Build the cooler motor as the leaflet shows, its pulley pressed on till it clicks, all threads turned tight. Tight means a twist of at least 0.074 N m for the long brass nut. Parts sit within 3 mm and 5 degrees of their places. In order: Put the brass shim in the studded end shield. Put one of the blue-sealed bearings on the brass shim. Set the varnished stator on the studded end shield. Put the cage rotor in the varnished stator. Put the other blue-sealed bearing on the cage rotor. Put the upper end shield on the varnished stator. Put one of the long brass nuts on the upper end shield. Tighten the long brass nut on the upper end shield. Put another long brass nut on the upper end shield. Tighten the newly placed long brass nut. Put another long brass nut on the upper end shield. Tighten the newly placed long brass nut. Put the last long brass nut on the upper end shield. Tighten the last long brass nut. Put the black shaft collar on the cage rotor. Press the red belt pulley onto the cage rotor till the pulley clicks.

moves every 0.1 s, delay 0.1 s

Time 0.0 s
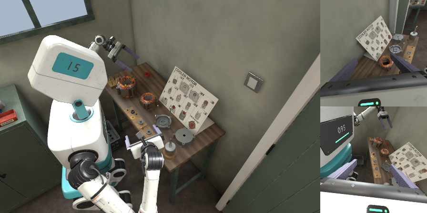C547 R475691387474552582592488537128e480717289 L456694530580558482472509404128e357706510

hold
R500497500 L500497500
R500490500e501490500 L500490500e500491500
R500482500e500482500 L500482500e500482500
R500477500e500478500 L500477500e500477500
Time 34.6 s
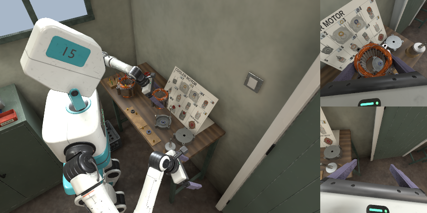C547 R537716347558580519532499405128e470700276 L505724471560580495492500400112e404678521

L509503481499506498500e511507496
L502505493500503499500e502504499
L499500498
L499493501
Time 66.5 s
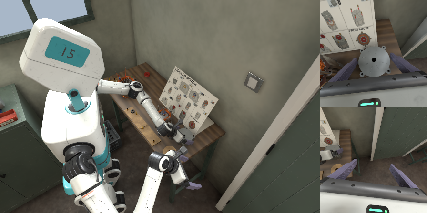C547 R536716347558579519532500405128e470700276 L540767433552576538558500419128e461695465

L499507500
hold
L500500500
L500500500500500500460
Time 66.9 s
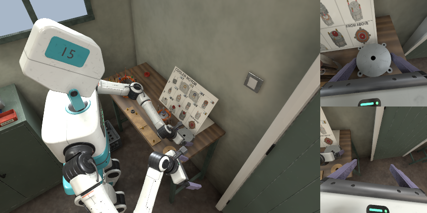C547 R536716347558579519532500405128e470700276 L540771433553576538558500419128e461696464

L500500501500500500460
L500500501500500500460
hold
hold
L500500500500500500460
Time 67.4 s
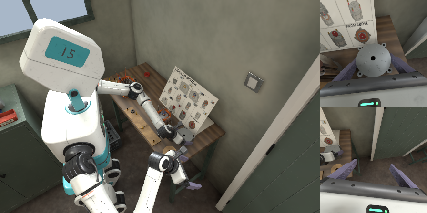C547 R536716347558579519532500405128e470700276 L540771433553576538558500419115e461696465

L500500500500500500490
L500500500500500500490
L500500500500500500490
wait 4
L501494500
L500486500500501500500
L500472500500505500500
L499460500500509500500
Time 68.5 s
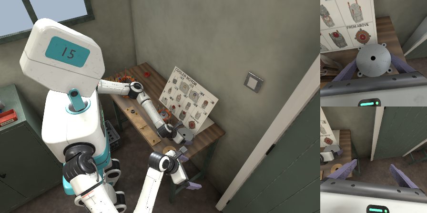C547 R536716347558579519532500405128e470700276 L540769433553576538558500419115e462694466

L497453503500511500500
L493451506500513500500
L489451510500515500500
L485453514500516500500
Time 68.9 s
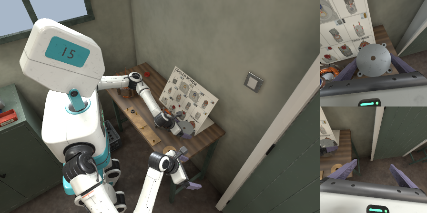C547 R536716347558579519532500405128e470700276 L538750435558576528544500410115e460684478

L481458518500516500500e475472544
L477463522501516500500e468474545
L472468526501516500500e460479545
L469473529500516500500e451484545
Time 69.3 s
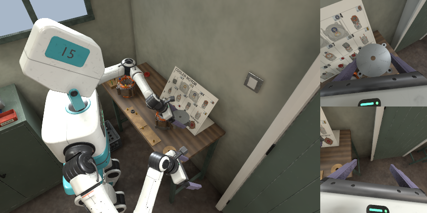C547 R536716347558579519532500405128e470700276 L530732442563576513520500402115e449673498

L468479531500515500500e445487542
L467484532500514500500
L468488530500513500500
L471493527500511500500
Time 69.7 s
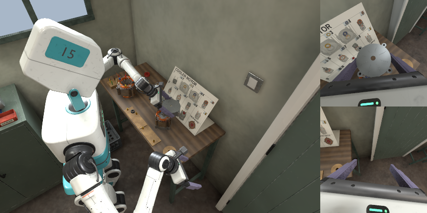C547 R536716347558579519532500405128e470700276 L516722455565576498497500400115e426667515

L480503519500508500500
L489511510500505500500
L496513504
L499509501
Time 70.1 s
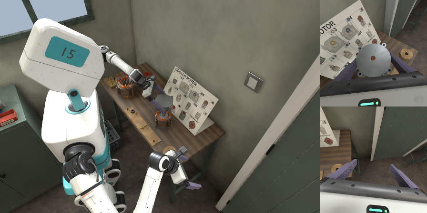C547 R536716347558579519532500405128e470700276 L507723464564576490484500401115e408668521

L500505501
hold
L500499500
hold
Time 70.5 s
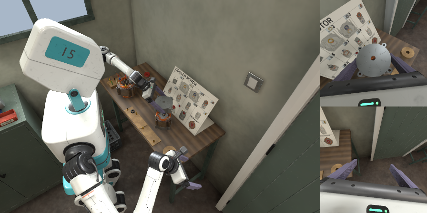C547 R536716347558579519532500405128e470700276 L507726464564576490484500401115e408669521

hold
L499504499
L499510499
L499516499
L500518500
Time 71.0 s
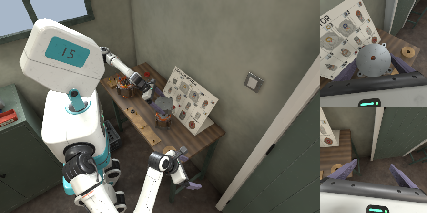C547 R536716347558579519532500405128e470700276 L507729464564576490484500401115e408670521

L500515500e501502500
L499512500
L499509500
L499508500
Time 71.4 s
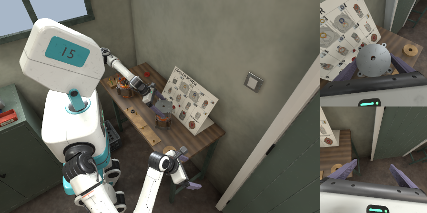C547 R536716347558579519532500405128e470700276 L507736464564576490484500401115e409672521

L500504500
L500501500
hold
hold
L500504500
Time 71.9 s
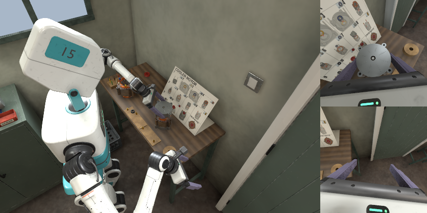C547 R536716347558579519532500405128e470700276 L507738464564576490484500401115e409673521

L500509500
L499515500
L499518500
L500516500
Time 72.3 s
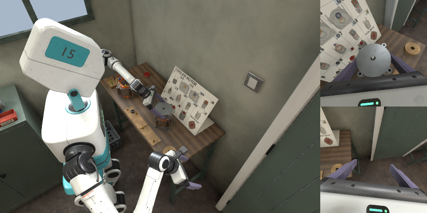C547 R536716347558579519532500405128e470700276 L507742464564576490484500401115e410675521

L500512500
L499508499
L499506499
hold
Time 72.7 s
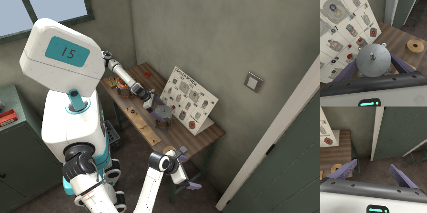C547 R536716347558579519532500405128e470700276 L507748464564576490484500401115e410677520

hold
L500501500500500500513
hold
hold
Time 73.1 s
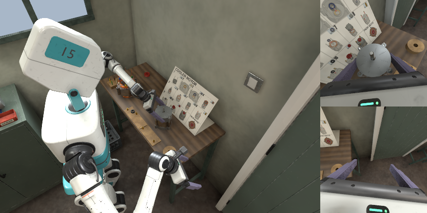C547 R536716347558579519532500405128e470700276 L507749464564576490484500401115e410678520

hold
L500499500
L500494500
L499487500
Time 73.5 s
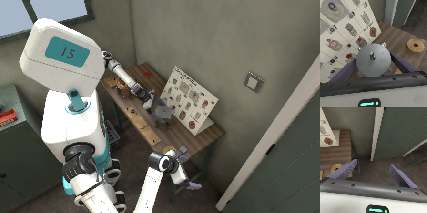C547 R536716347558579519532500405128e470700276 L507749464564576490484500401128e410678520

L497476500501500504500
L494467499502500509500e507477501
L487466495502501512500
L478471491502501514500
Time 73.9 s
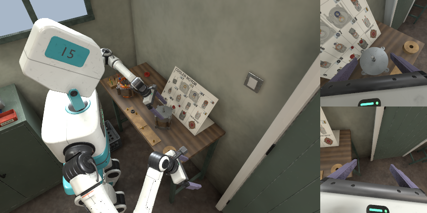C547 R536716347558579519532500405128e470700276 L505740464559580491484500401128e411672520

L468487488502501515500
L461504486503501515460
L458518485503501516460
L459526485503501517460e517501495
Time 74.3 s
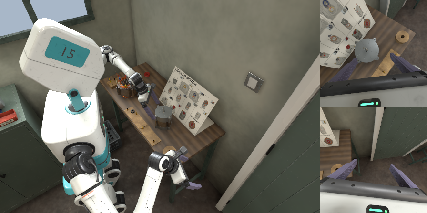C547 R536716347558579519532500405128e470700276 L490734458538592493482500402128e415667520

L462533486503501518500e522502492
L465536488503501517500
L471539491503500516460
L479539494503500513460
